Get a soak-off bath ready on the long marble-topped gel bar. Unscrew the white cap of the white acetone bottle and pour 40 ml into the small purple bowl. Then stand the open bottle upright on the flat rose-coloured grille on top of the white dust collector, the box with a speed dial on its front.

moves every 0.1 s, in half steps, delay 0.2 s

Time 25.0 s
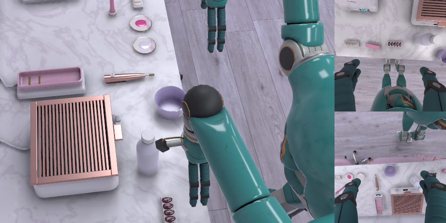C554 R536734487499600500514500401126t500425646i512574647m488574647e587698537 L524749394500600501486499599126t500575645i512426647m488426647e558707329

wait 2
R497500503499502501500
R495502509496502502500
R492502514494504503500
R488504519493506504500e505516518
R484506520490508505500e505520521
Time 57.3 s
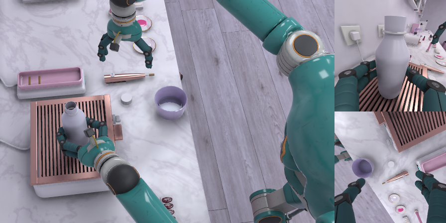C554 R483773491500600500403500525110t500436645i512563647m488563646e539735536 L453780439443527578580498559051t500536645i512468646m488468646e538767340

hold
hold
Lt500473493i500521495m500521495
Lt500488498i500510499m500510499
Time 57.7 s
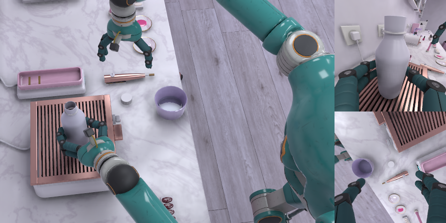C554 R483773491500600500403500525110t500436645i512563647m488563646e539735536 L453780439443527578580498559051t500536645i512468646m488468646e538767340

Lt500501500i500499500m500499500
Lt500502500i500499500m500499500
Lt500503500i500497500m500497500
Lt500503500i500497500m500497500
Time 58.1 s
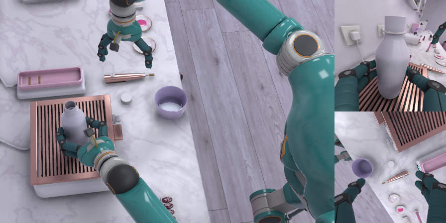C554 R483773491500600500403500525110t500436645i512563647m488563646e539735536 L453780439443527578580498559056t500539645i512466647m488466647e538767340

Lt500509500i500489500m500489500
Lt500516500i500482500m500482500
Lt500518500i500477500m500478500
Lt500514500
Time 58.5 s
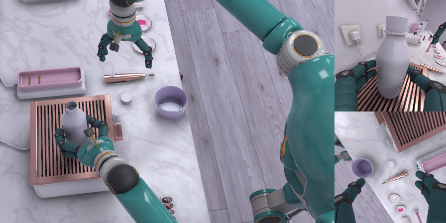C554 R483773491500600500403500525110t500436645i512563647m488563646e539735536 L453780439443527578580498559075t500548645i512456647m488456647e538767340

hold
Lt500503500
hold
hold
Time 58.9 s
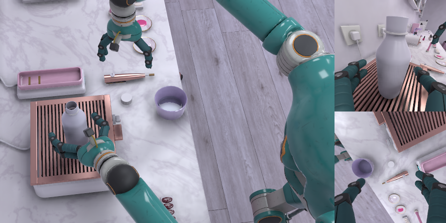C554 R483773491500600500403500525110t500436645i512563647m488563646e539735536 L453780439443527578580498559104t500561646i512440647m488441647e538767340

hold
hold
L501500499
hold
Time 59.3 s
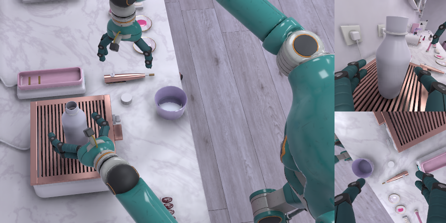C554 R483773491500600500403500525110t500436645i512563647m488563646e539735536 L453780439443527578580498559105t500562646i512440647m488440647e538767340

L501498499
L507496490
L516492477
L530484459
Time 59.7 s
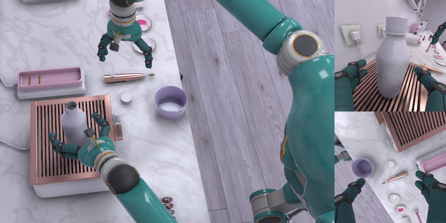C554 R483773491500600500403501525110t500436645i512563647m488563646e539735536 L454779438443527578581498559105t500562646i512440647m488440647e538767338

L541476445
L543466442
L542458443
L537458452
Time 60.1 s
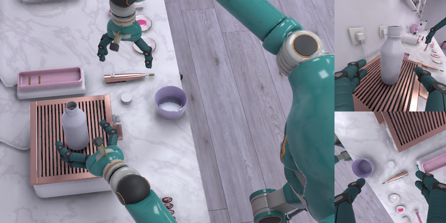C554 R483773491500600500403501525110t500436645i512563647m488563646e539735536 L462774427443527578580498560105t500562646i512440647m488440647e544764326

L531462458
L526466467
L519474474
L512482484
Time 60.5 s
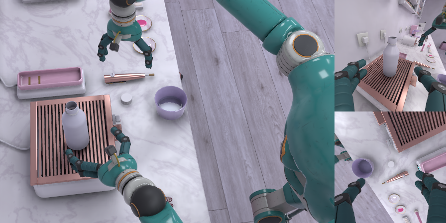C554 R483773491500600500403501525110t500436645i512563647m488563646e539735536 L469766418443528578580498559105t500562646i512440647m488440647e550759316

hold
hold
hold
hold
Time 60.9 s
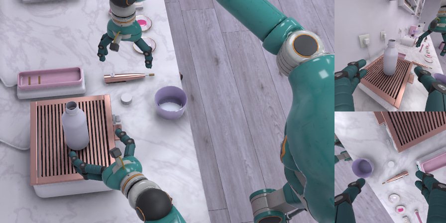C554 R483773491500600500403500525110t500436645i512563647m488563646e539735536 L470764416443528578581498559105t500562646i512440647m488440647e551758314

hold
hold
hold
hold
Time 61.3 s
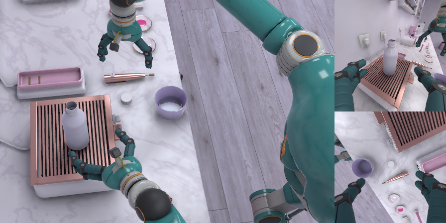C554 R483773491500600500403500525110t500436645i512563647m488563646e539735536 L470764416443528578581498559105t500562646i512440647m488440647e551758314

hold
hold
hold
hold
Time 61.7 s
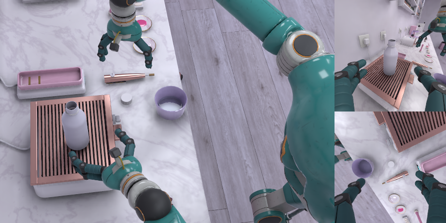C554 R483773491500600500403500525110t500436645i512563647m488563646e539735536 L470764416443528578581498559105t500562646i512440647m488440647e551758314

hold
hold
hold
hold
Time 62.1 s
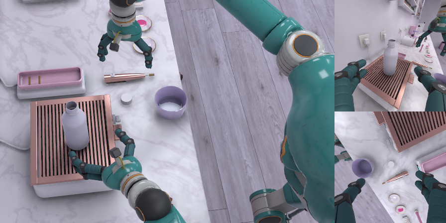C554 R483773491500600500403500525110t500436645i512563647m488563646e539735536 L470764416443528578581498559105t500562646i512440647m488440647e551758314

done
